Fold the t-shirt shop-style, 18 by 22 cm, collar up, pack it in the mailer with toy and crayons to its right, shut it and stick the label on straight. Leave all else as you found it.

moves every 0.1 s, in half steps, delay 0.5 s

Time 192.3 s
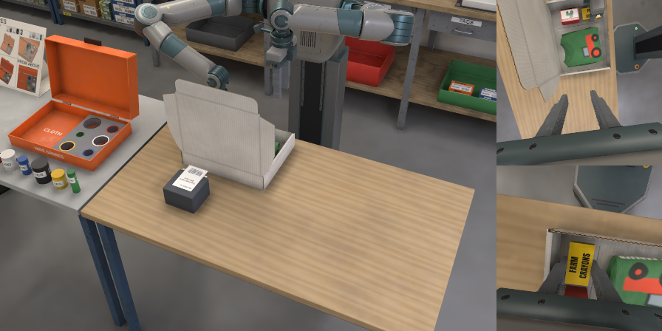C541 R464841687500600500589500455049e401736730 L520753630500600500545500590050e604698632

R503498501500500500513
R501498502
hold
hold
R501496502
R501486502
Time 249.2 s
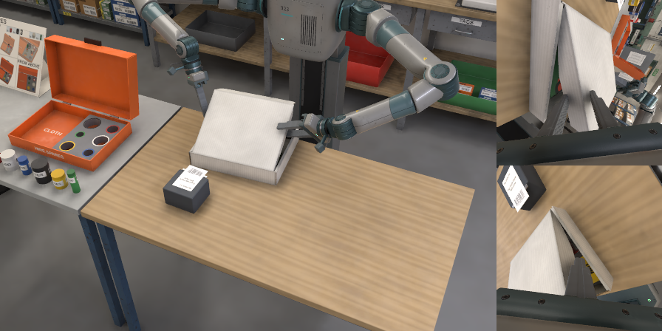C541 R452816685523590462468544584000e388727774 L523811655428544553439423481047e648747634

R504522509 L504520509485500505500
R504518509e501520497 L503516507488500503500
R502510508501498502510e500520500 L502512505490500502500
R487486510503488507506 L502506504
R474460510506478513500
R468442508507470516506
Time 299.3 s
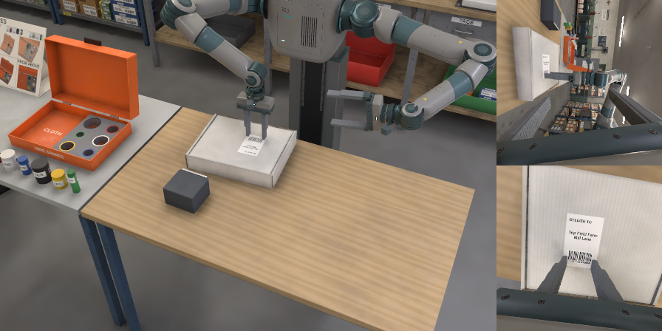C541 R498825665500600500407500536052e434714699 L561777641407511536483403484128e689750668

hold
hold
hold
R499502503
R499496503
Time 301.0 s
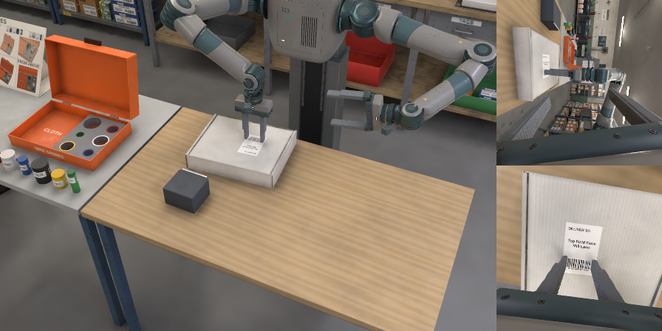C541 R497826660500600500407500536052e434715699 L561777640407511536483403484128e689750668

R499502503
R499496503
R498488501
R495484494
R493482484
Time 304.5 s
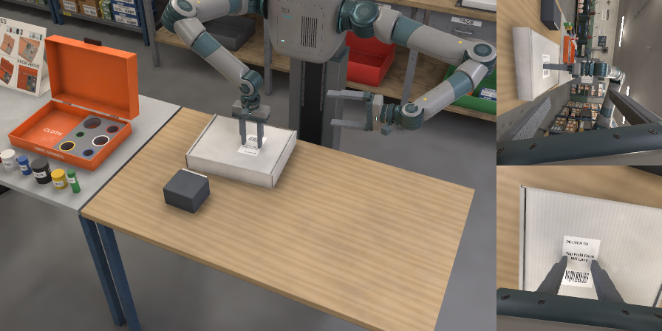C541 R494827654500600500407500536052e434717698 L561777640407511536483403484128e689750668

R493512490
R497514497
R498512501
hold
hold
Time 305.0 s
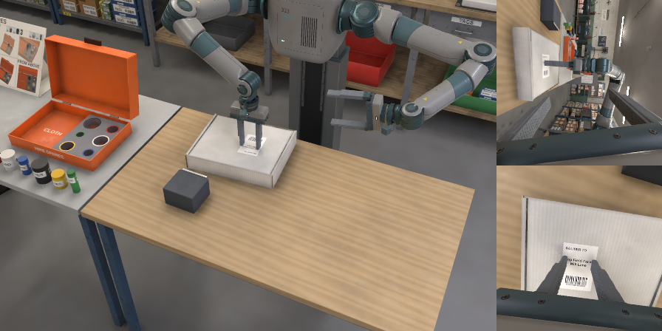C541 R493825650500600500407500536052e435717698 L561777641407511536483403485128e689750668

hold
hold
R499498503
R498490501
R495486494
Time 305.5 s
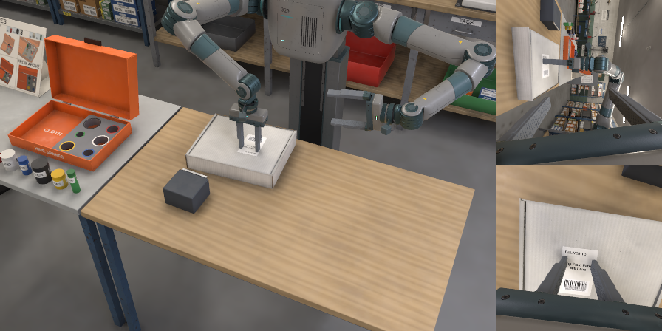C541 R492827649500600500407500536052e435719697 L561777641407511536483403485128e689750668

R491484484
R489488476
R488496475
R491506480
R495512489
R497514497
R498512501
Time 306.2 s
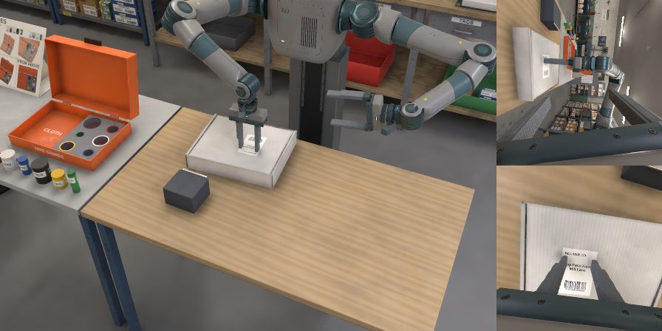C541 R492826648500600500407500536052e435718697 L561777640407511536483403484128e689750668

hold
R499506503
hold
hold
hold
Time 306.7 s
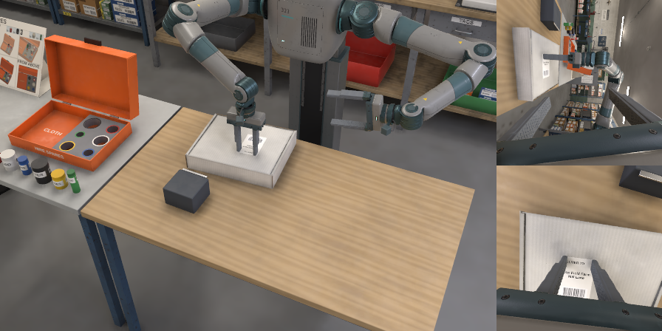C541 R490827644500600500407500536052e435720696 L561777640407511536483403484128e689750668

R499490503
R499474503500500500503
R499456503500500500503
R500442504500500500511
R500436509
R501432513500500500512e500456513
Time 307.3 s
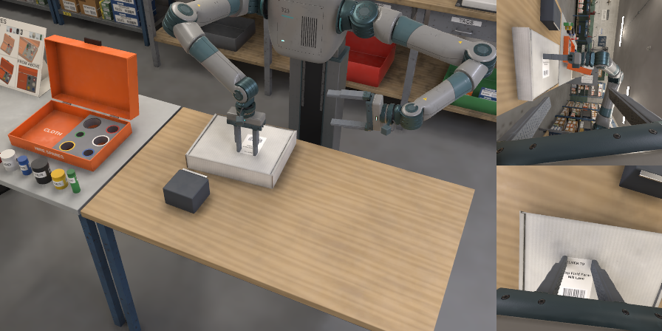C541 R490827644500600500407500536052e435721696 L561777641407511536483403485128e689750668

R502426519
R502422528500500500512
R503420536
R503420540500500500512
R503424545
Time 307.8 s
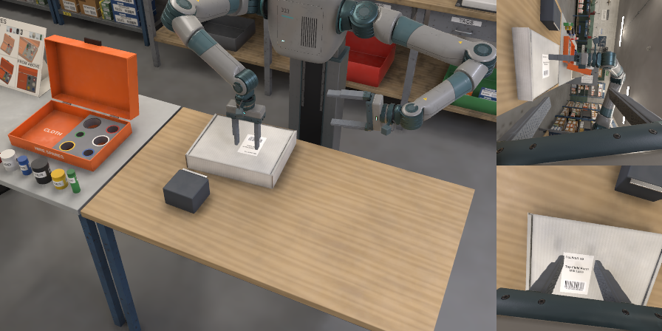C541 R490819644500600500407500536066e434716698 L561777641407511536483403485128e689750668

R504432547500500500505
R501440546
R501446546502500499506
R500450548
R496452550502500499505
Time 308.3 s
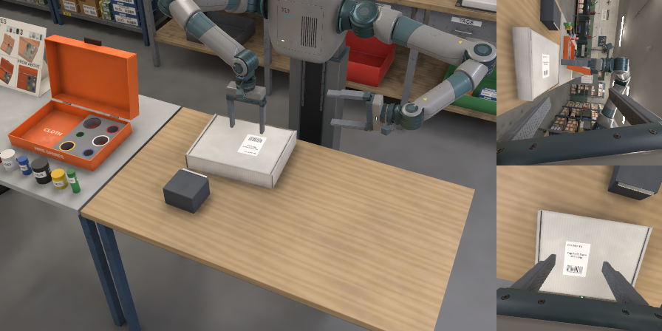C541 R491803650500600499407500536102e433705703 L561777641407511536483403484128e689750668

R495456553
R494458555500500500505e488466536
R495462557
R494466560500500500505
R493470562
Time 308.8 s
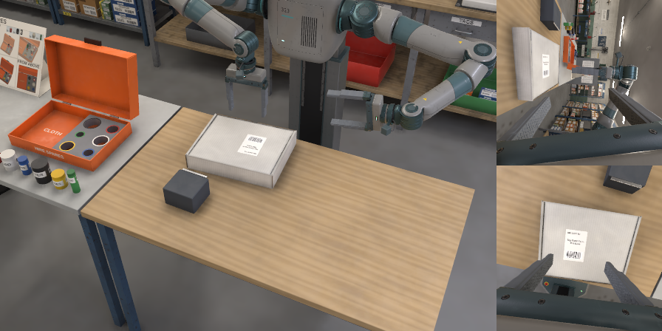C541 R491792658500600500407500536113e430697710 L561777641407511536483403484128e689750668

R492474561
R492484545
hold
R499496512
R500498504
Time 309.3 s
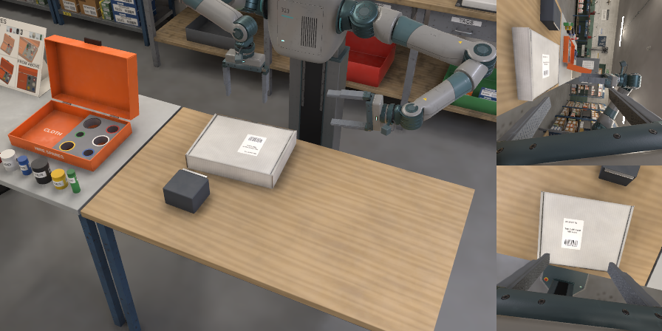C541 R491783669500600499407500536128e426690718 L561777641407511536483403484128e689750668

hold
hold
hold
hold
R499498503
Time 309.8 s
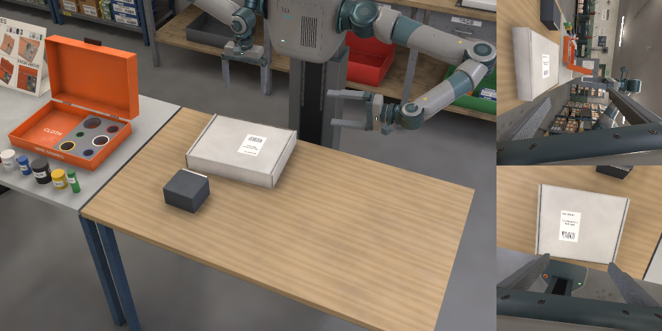C541 R490781676500600499407500536128e424687724 L561777641407511536483403485128e689750668

hold
hold
hold
hold
hold
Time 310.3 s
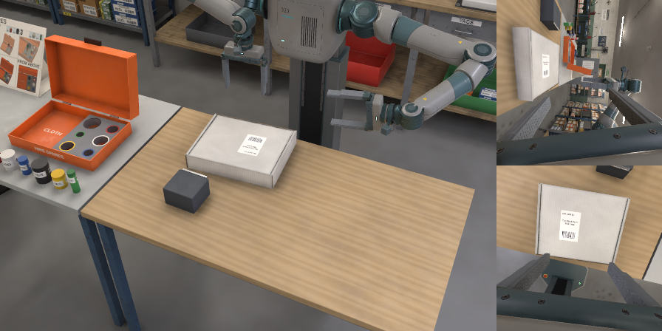C541 R490781676500600500407500536128e424687723 L561777641407511536483403485128e689750668

hold
hold
hold
hold
hold
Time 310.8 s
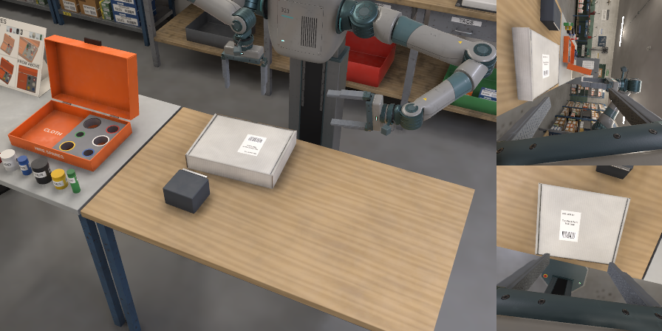C541 R490781676500600500407500536128e424687723 L561777641407511536483403484128e689750668

done
